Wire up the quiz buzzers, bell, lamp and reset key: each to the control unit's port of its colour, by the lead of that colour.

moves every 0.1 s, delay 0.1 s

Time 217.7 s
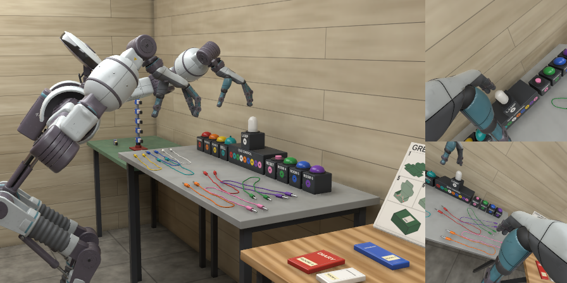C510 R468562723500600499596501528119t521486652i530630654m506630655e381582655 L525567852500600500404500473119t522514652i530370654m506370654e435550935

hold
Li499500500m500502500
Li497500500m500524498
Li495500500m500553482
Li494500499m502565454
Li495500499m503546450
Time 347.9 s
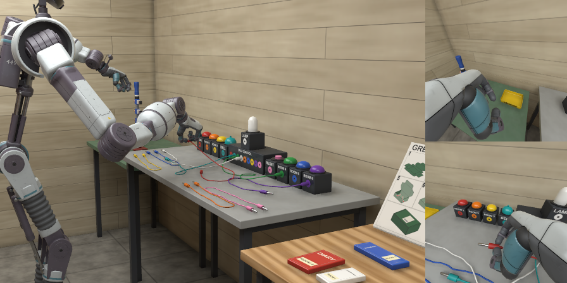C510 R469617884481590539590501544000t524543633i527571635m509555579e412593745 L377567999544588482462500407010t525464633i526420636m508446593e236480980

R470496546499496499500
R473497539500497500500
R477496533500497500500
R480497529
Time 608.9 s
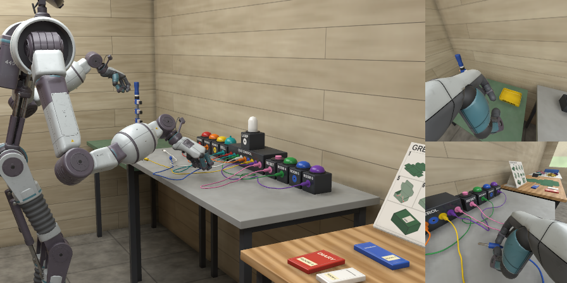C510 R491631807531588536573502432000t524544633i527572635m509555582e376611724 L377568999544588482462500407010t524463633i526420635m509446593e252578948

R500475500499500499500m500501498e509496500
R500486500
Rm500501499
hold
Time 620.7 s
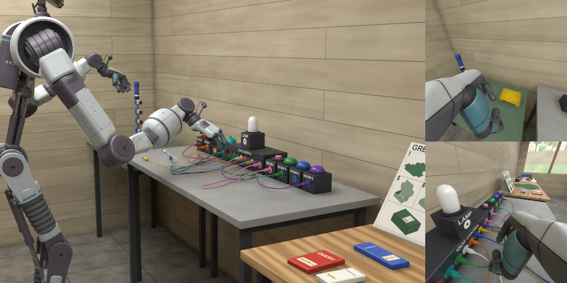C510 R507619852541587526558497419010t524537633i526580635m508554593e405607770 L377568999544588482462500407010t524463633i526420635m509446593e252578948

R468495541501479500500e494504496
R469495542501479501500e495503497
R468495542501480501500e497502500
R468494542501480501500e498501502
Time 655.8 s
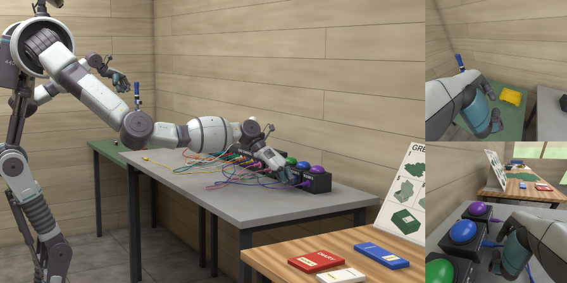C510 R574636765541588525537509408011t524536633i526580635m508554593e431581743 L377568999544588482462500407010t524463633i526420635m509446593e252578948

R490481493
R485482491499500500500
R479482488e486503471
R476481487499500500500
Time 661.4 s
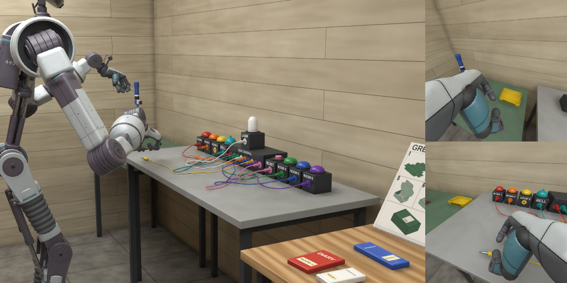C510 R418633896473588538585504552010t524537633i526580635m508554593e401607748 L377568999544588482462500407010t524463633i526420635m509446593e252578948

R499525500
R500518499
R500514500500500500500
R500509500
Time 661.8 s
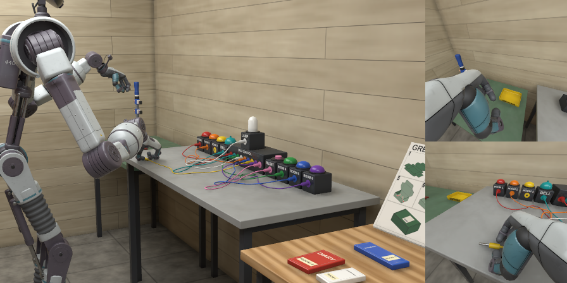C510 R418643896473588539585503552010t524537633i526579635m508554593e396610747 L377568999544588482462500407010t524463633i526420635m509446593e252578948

hold
Rt500501499i500499500
Rt500504499i501495499m501500496
Rt500507497i501492497
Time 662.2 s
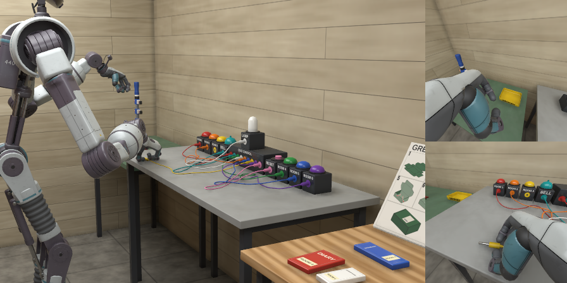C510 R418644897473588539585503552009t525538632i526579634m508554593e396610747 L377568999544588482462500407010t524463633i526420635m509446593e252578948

R499500499t500507498i501493498m500500496
R500494500t500506498i501495499m500500496
R501484500t500503500i500497500m500500496e507496501
R500475500500500499500t500501501i500499501m500500496e509495501
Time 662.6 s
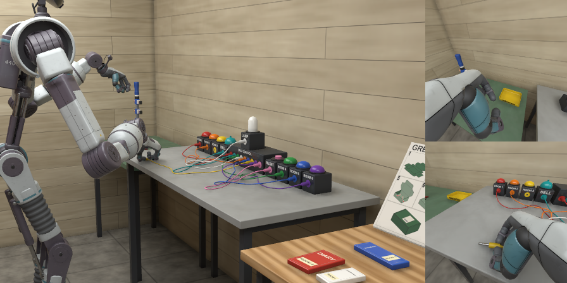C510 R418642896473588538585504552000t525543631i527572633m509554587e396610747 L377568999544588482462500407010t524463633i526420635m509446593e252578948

R500469500501500499500m500500496e510495502
R499464500501500499500t500502500i500498500m500500496e510495503
R500464500501500498500i500497500m500500496
R500469500m500501497
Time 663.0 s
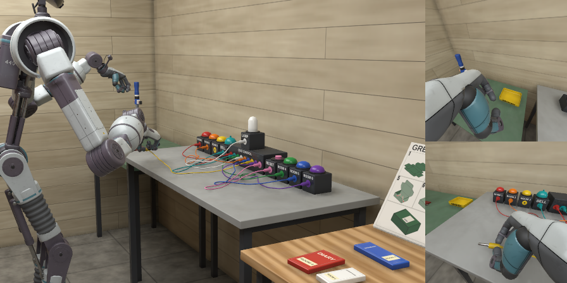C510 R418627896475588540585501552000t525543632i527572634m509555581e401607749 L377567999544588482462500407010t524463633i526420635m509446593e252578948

R499481500
R500491500t500504499i501497499
R500498500
hold
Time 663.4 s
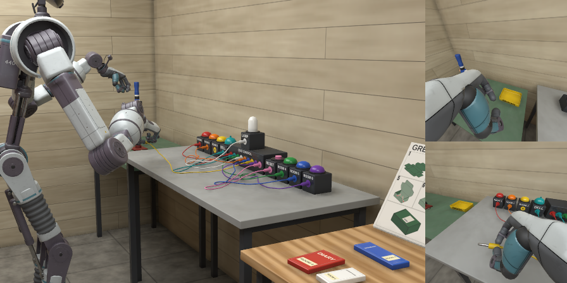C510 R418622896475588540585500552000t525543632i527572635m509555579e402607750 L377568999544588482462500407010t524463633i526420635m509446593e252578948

Ri500496498
R503500501500502500500
R507499501500506500500
R512497502500511500500
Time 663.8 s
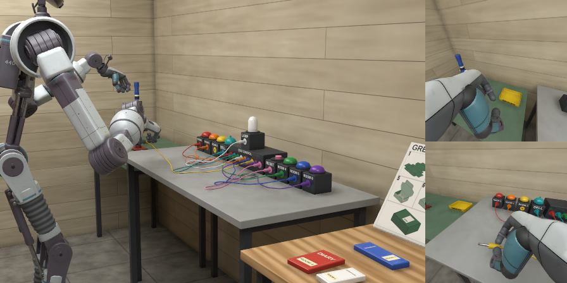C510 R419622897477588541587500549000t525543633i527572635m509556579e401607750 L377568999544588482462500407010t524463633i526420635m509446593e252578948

R517496503500516501500
R521496504499518501500
R522496504499519501500t501505498i501495498e491508523
R523496504499520500500t501506498i501494498e491507525
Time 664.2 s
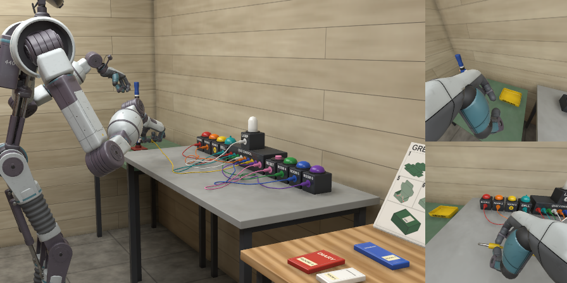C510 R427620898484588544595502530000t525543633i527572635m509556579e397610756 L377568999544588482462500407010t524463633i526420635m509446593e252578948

R522496504499521500500t501507497i501493497e490507527
R522496505499521500500t501508497e490506530
R522495505499521500500i502492496e491505531
R522496505499520501500e492504531
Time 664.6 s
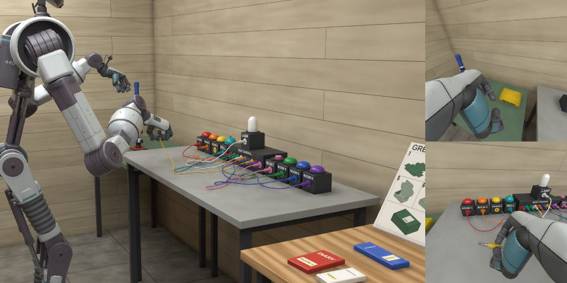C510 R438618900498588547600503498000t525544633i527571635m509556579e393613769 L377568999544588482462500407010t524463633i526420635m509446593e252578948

R522496505500520501500t501509496i502491496e494502532
R523497505500520500500e495500532
R522498505499521500500e495499533
R522498505499521500500e496497534
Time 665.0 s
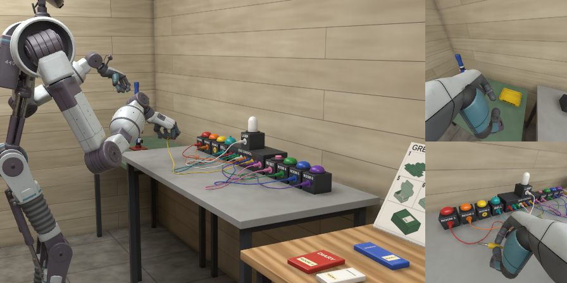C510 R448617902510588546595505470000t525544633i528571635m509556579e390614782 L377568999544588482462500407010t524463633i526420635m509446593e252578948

R522499505500520500500e497496533
R523499506500520500500e498494533
R522501506500520501500e498493534
R522502506500520501500e499491534
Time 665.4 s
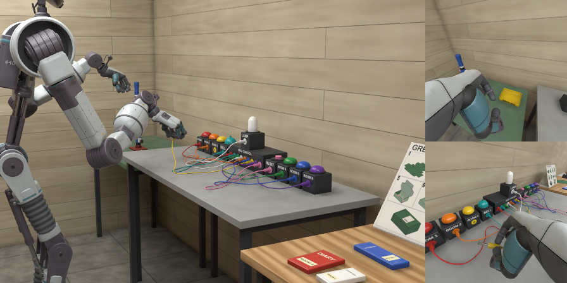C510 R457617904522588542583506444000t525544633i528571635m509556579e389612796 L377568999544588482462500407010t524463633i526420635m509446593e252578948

R522503505500520500500e504489532
R522503506500520500500e516484527
R522505506500520500500e526479522
R524507506500520501500e530476521
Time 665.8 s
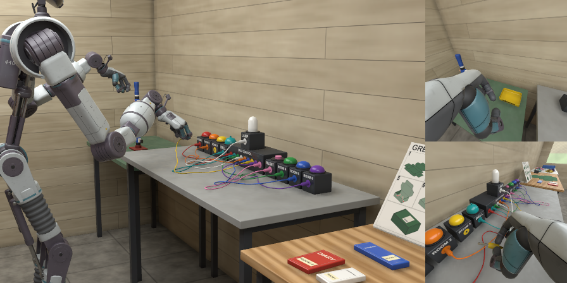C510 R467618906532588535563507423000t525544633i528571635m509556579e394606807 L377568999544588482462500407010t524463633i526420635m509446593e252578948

R525509507500520501500e529474522
R525513508500519501500e527473522
R525516509501517500500e525472521
R523521508501512501500e523474517
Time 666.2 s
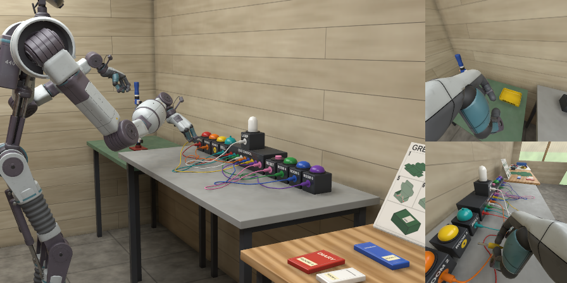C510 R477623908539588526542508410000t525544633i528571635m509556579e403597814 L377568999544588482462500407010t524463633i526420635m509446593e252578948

R520525507500507501500e521478511
R517526507500503500500e518481507
R513524506e515485505
R509516505e510490503
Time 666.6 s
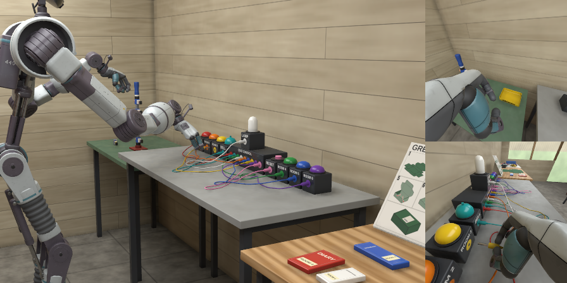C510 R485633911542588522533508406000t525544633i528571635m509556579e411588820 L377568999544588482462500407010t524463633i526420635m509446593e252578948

Re504496500
hold
R500498500t501506498i500494497m500500499
Rt501504499i500496498
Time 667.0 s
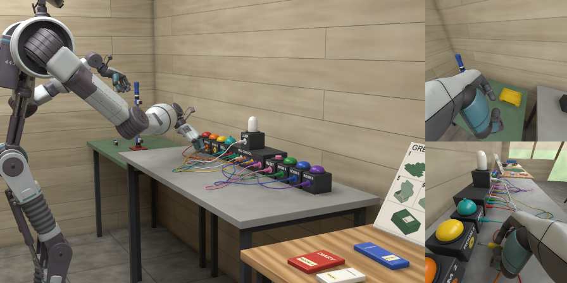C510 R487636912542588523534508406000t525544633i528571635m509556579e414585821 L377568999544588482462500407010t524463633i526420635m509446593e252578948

hold
hold
hold
R500500501
hold
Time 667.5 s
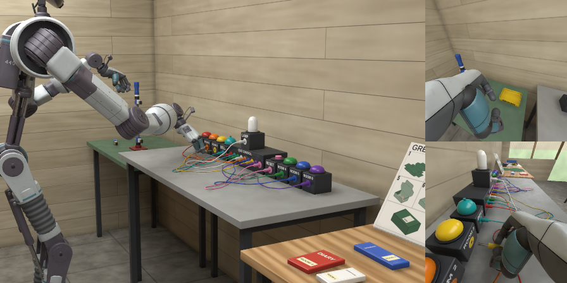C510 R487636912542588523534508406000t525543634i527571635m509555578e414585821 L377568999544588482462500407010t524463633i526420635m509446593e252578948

hold
hold
R506498501501499500500e508494498
R512497503501498499500e514488497
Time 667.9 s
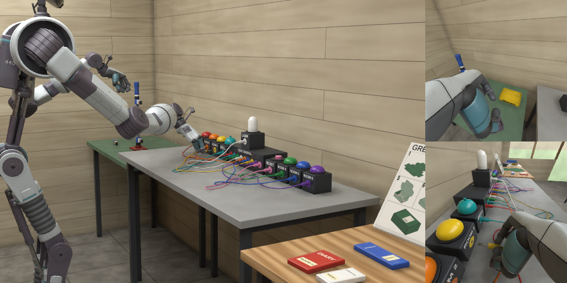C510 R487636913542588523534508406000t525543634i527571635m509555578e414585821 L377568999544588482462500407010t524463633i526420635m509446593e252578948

R514497503t501505498m500500501e514486500
R509500504e509489503
R505500503
Rt501504498
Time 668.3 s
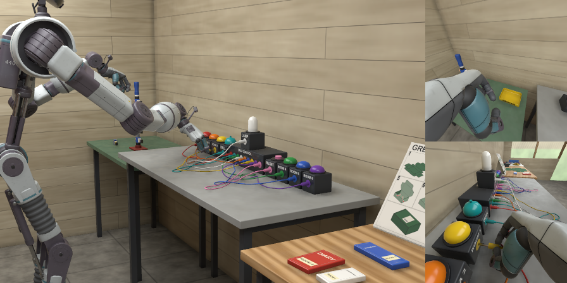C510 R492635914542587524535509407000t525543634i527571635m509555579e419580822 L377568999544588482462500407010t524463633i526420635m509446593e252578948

hold
hold
hold
hold
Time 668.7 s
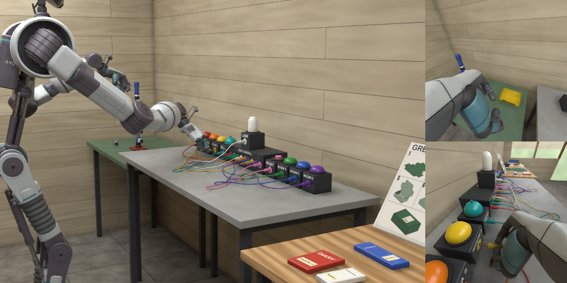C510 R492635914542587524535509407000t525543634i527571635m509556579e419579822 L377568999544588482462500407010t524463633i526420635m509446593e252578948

R504500502t501507497i501493496m500500501
R507500504t502511495i502490494e505490505
R509500505t502512494i502489493e508487506
R509500504t502509496i502492496e507488505
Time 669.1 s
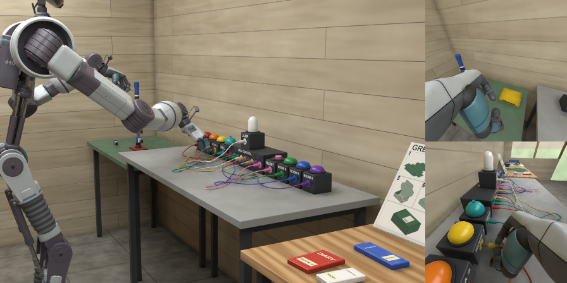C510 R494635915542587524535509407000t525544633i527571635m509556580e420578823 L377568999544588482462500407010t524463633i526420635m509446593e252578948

R507500503t501503499i501497499
Rt500499500i500501500
hold
Rt500498500
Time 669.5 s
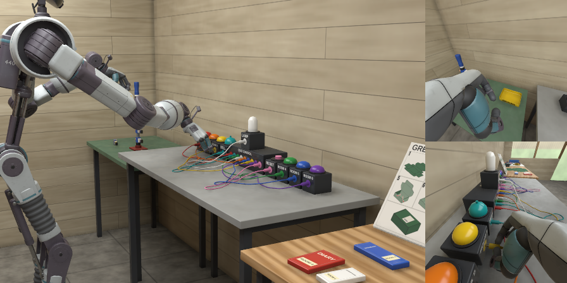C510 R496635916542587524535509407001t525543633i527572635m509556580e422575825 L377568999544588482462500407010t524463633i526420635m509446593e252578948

Ri500501500
Rt500496500i499503500
Rt500494500i498508500m500499504
Rt500496500i499507500m500499507
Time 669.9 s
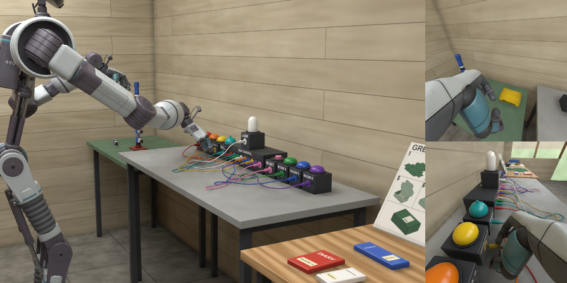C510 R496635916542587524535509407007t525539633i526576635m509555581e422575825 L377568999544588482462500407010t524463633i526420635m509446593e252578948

Ri500504500m500499509
R499500499m500500507
R495502497m500500505
R491503495m500500503
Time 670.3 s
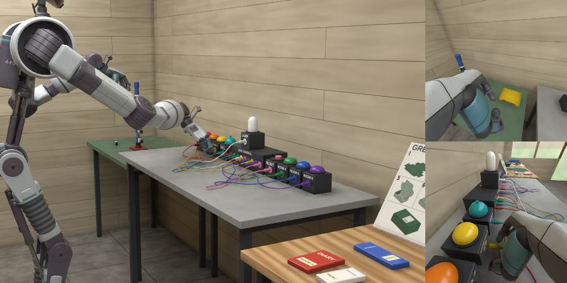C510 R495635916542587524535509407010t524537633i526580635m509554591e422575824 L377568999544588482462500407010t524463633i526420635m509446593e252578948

R490504493
R491503494
R494503496
hold
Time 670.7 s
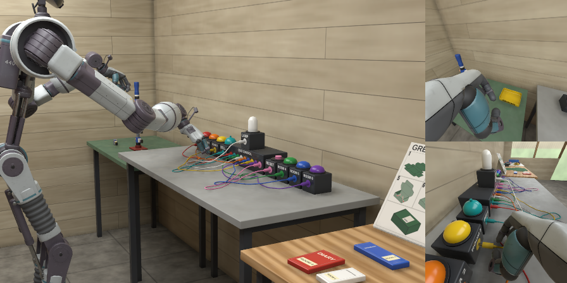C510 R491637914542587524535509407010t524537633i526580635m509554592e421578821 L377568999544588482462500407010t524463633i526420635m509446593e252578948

hold
Rt500501500i500498500
R500500500t500505500i500495500
hold
Ri501495500
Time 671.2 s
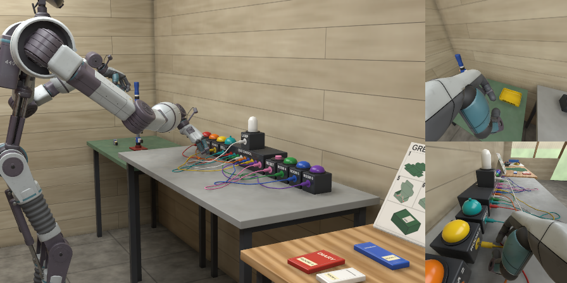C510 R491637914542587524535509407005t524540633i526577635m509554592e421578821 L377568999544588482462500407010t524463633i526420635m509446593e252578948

Rt500502500i501495500
Rt500502500i501495500
Rt499503500i500495500
Rt499504500i500495500
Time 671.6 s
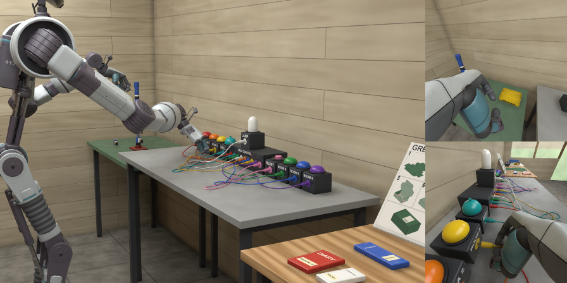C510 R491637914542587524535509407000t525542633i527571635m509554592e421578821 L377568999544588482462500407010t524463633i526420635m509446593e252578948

Rt500504500i500495500
Rt501504500i501495500
Rt500505500i501495499
Rt500506499i500498499
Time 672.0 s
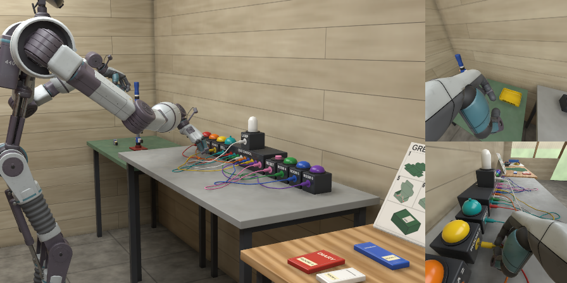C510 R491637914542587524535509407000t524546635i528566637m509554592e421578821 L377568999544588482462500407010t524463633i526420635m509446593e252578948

Rt501504497i501495497
Rt502511494i502489493m500500497
R501500500t502513493i503487492m500499496
R504500502m500500496
R508500504m500500496
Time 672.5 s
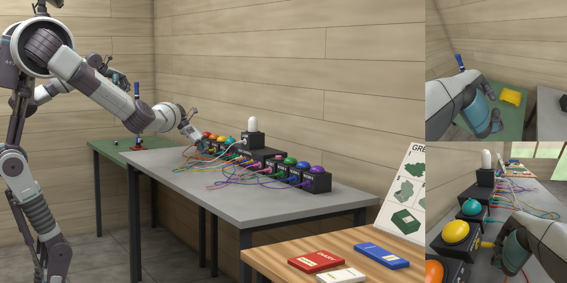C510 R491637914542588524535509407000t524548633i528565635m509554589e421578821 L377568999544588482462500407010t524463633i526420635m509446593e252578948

R510500506t502514493i503486492m500500496
R512500506t503516491i504484490m500500496
R513501506t503518489i504482488m500500496e504488509
R512500506t504520487i505480486m500500496e505487508
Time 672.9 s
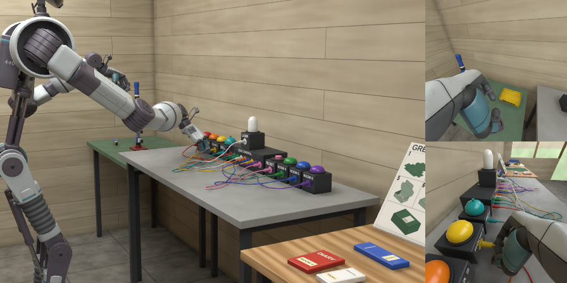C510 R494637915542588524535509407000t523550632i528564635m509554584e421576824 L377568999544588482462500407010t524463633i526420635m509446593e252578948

R511499505500499500500t505521487i505478485m500500496e504489507
Rt506522487i505477484m500501497
R510500505
Rm500502499
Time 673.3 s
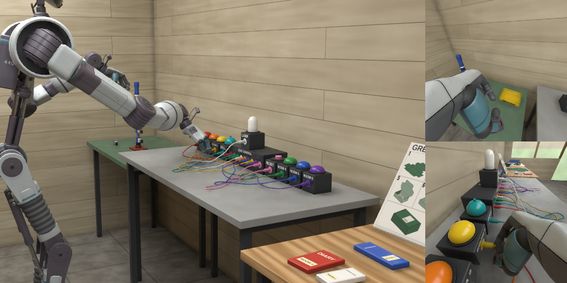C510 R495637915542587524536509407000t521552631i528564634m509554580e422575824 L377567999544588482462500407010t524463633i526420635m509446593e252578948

hold
hold
R504500502
R500500500
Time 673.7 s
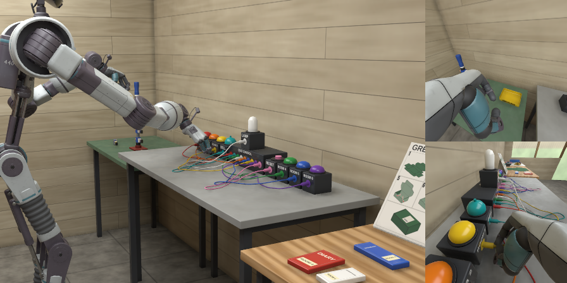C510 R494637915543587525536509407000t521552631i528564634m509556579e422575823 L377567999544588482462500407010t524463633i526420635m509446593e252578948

R499500500
hold
Rt505513492i503487490m500499503
Rt504497499i500504498m500498509
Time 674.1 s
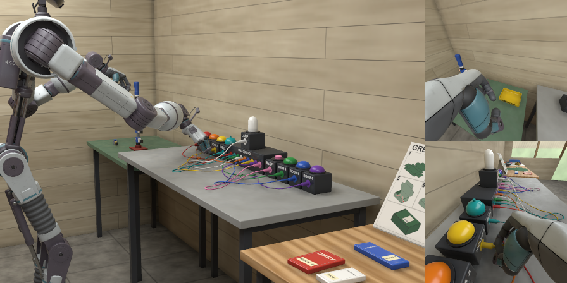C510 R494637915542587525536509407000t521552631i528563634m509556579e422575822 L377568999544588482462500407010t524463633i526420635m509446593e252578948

Rt503486502i498516501m500501509
Rt503485503i498517502m500499509
Rt502487502i498514502m500500506
Rt500495501i499504501
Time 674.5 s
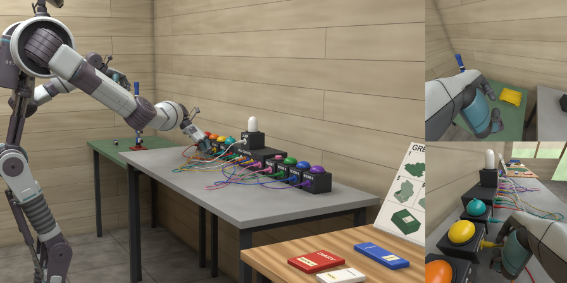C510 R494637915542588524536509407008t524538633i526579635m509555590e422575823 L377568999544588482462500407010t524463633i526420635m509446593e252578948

Rt499500500
R500499500i500498500
R498493499
R495485497
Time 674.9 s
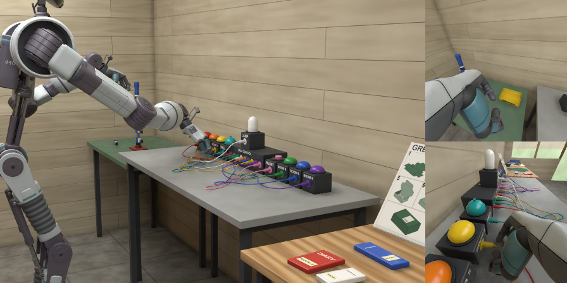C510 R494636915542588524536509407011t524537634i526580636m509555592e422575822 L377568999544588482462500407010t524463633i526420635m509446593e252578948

R490481494
R486481492
R480482490499500500500
R478481488498500500500e505505485
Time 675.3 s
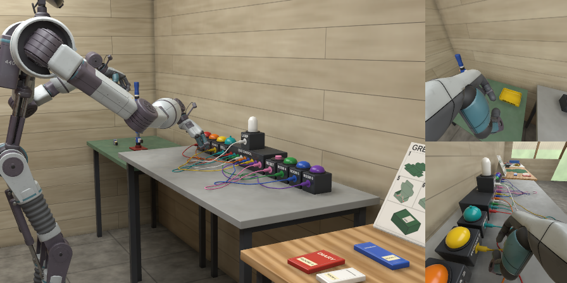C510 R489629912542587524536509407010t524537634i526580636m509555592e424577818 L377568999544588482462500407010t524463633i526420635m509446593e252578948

R479484490e504503488
R486488492e503502492
R492494497499500500500
hold
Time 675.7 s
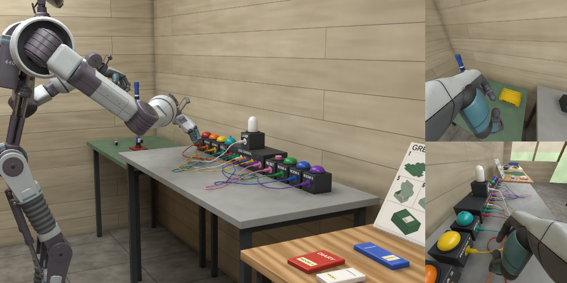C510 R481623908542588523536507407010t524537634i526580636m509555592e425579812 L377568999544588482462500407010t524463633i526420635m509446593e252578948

hold
hold
R496496497500497500500
R491490494499492499500
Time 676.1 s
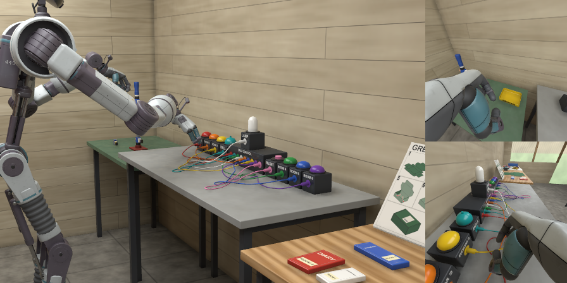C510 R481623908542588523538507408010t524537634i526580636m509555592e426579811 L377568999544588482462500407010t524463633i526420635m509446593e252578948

R487484491499487499500
R484481489499483500500
R482480488499481500500e516497464
R481479488499481499500e516495464
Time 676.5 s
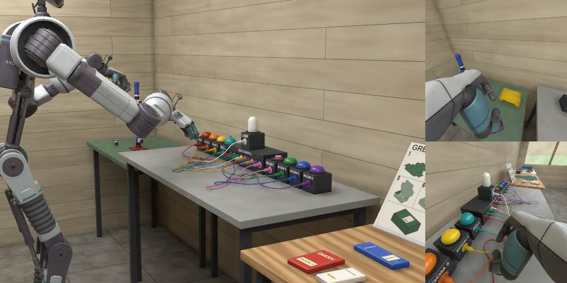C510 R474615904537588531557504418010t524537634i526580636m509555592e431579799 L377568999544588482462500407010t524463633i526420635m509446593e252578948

R481478489499481499500e515493466
R481479489499481499500e514493467
R481478489499481499500e513491467
R482478489499481500500e512490467
